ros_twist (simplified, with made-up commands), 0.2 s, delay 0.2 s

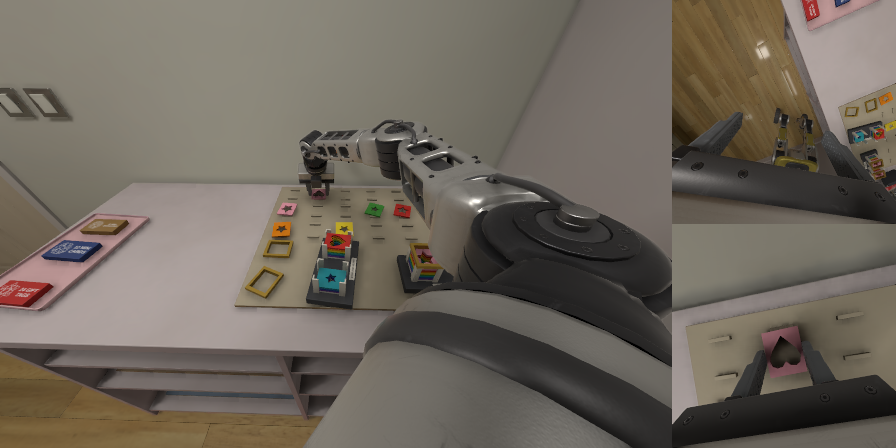R 579 -545 890, 24 -27 -93, -76 -65 0, 49. L 481 206 1340, 0 0 -100, 0 -100 0, 110. Base. Head -50 40. Camera 95 -65 1313, 49 -59 -64, -77 -64 0

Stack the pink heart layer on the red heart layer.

right_twist: {linear: {x: -0.131, y: 0.095, z: 0.092}, angular: {x: 0.00, y: 0.00, z: -1.05}}
right_gripper: {position: 0.047}
left_twist: {linear: {x: 0.000, y: 0.000, z: 0.000}, angular: {x: 0.00, y: 0.00, z: 0.00}}
left_gripper: {position: 0.110}
cmd_vel: {linear: {x: 0.000, y: 0.000}, angular: {z: 0.00}}
head: {pan: 0.00, tilt: 0.00}
